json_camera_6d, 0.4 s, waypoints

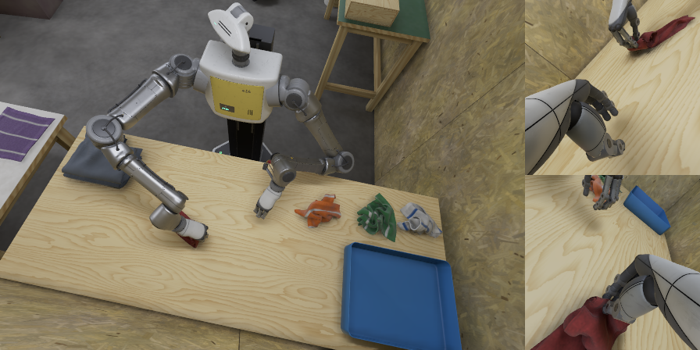R -275 251 1074, -14 41 90, 96 29 1, 1, tips 17 40 135, 25 57 136, 6 57 138, -11 52 132. L 2 145 1121, -8 42 90, 54 -75 39, 43, tips 14 -21 134, 25 -80 135, 6 -81 135, -11 -81 131. Base. Camera 1150, 8 -42 -90
{"right": {"position": [-0.275, 0.251, 1.074], "rotation": [0.260, -0.865, 0.430, 0.956, 0.293, 0.012], "gripper": 0.001, "thumb": [0.017, 0.040, 0.135], "index": [0.025, 0.057, 0.136], "middle": [0.006, 0.057, 0.138], "ring": [-0.011, 0.052, 0.132]}, "left": {"position": [0.002, 0.145, 1.121], "rotation": [-0.840, -0.516, 0.169, 0.538, -0.746, 0.392], "gripper": 0.043, "thumb": [0.014, -0.021, 0.134], "index": [0.025, -0.080, 0.135], "middle": [0.006, -0.081, 0.135], "ring": [-0.011, -0.081, 0.131]}, "base": [0.000, 0.000, 0.000]}

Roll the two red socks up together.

{"right": {"position": [-0.286, 0.238, 1.058], "rotation": [0.313, -0.845, 0.433, 0.945, 0.234, -0.227], "gripper": 0.000, "thumb": [0.024, 0.087, 0.109], "index": [0.019, 0.029, 0.122], "middle": [0.005, 0.038, 0.127], "ring": [-0.011, 0.052, 0.132]}, "left": {"position": [0.002, 0.145, 1.122], "rotation": [-0.840, -0.516, 0.170, 0.538, -0.746, 0.392], "gripper": 0.043, "thumb": [0.014, -0.021, 0.134], "index": [0.025, -0.080, 0.135], "middle": [0.006, -0.080, 0.135], "ring": [-0.011, -0.081, 0.131]}, "base": [0.000, 0.000, 0.000]}
